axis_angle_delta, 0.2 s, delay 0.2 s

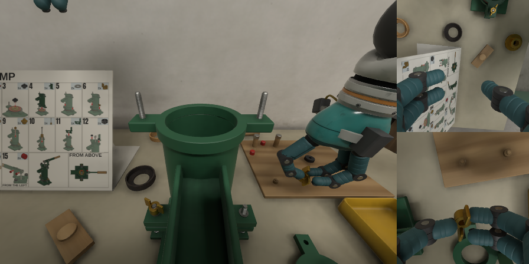R 384 -198 102, 9 8 -99, -13 -99 -10, 10, tips 0 -15 130, 12 13 132, -12 12 128. L 430 203 373, -1 0 -100, -100 -4 1, 42, tips 0 30 145, 12 -29 146, -12 -29 146. Base. Head 0 30. Camera 199 0 310, 87 0 -50, 0 -100 0

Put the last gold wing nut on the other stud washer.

right position: -1.2 1.8 1.1; rotation: 0.22 0.16 -0.96 32.4; gripper: 0.0; thumb: 0.0 0.6 -0.4; index: 0.0 -1.2 -0.8; middle: 0.0 0.0 0.0
left position: 0.0 0.0 0.0; gripper: 4.2; thumb: 0.0 0.0 0.0; index: 0.0 0.0 0.0; middle: 0.0 0.0 0.0
base: 0.0 0.0 0.0
